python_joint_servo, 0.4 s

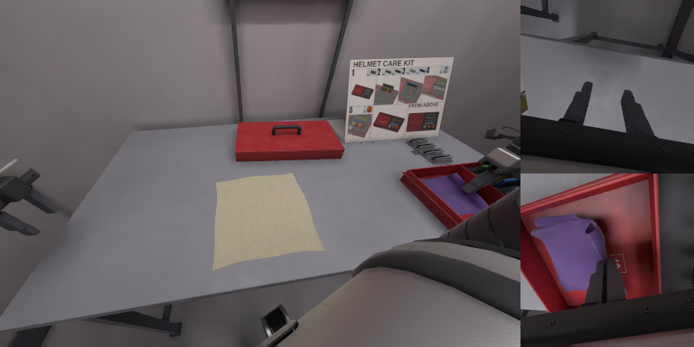R joints 91 109 -104 49 -71 89 -42, 109 -720 39, 8 23 -97, -34 -91 -24, 2. L joints 93 49 -93 86 92 -89 -77, 502 279 92, 0 0 -100, 91 -40 0, 41. Torso joints 402. Base. Head -28 45. Camera 112 -39 418, 62 -34 -70, -48 -88 0
right.servo_j([1.580, 1.905, -1.816, 0.858, -1.237, 1.554, -0.726])
right.gripper.move(0.002)
left.servo_j([1.616, 0.862, -1.622, 1.502, 1.604, -1.552, -1.347])
left.gripper.move(0.041)
torso.move(0.402)
base.move(0.000, 0.000, 0.000)
head.move(-0.497, 0.781)

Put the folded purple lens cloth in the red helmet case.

right.servo_j([1.621, 1.829, -1.924, 0.685, -1.161, 1.566, -0.834])
right.gripper.move(0.030)
left.servo_j([1.622, 0.860, -1.620, 1.500, 1.607, -1.560, -1.347])
torso.move(0.398)
